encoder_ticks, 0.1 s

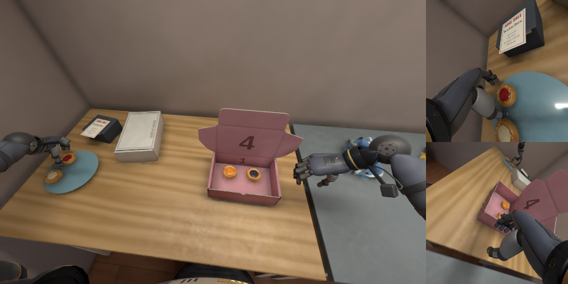R joints 6 58 -7 110 92 -81 -60, 406 -307 129, 1 0 -100, 15 99 0, 52, tips 15 13 124, 21 80 125, 4 81 125, -12 81 121, -27 83 109. L joints 37 71 -55 62 61 -35 19, 520 674 53, -6 17 -98, -93 -36 0, 72, tips 15 -4 124, 24 -90 126, 6 -90 125, -9 -40 66, -22 -39 60. Torso joints 748. Base. Head 3 50. Camera 127 4 655, 64 3 -77, 5 -100 0
2122,2710,1970,3297,3092,1124,1364,52,15,13,124,21,80,125,4,81,125,-12,81,121,-27,83,109,2472,2861,1424,2755,2746,1651,2263,72,15,-4,124,24,-90,126,6,-90,125,-9,-40,66,-22,-39,60,748,0,0,2048,2082,2618

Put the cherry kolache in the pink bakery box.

2121,2711,1971,3298,3092,1124,1364,52,15,14,124,21,80,125,4,81,125,-12,80,121,-28,83,109,2462,2840,1422,2728,2740,1672,2261,72,15,-4,124,24,-90,126,6,-91,125,-9,-40,66,-22,-39,59,748,0,0,2048,2082,2618
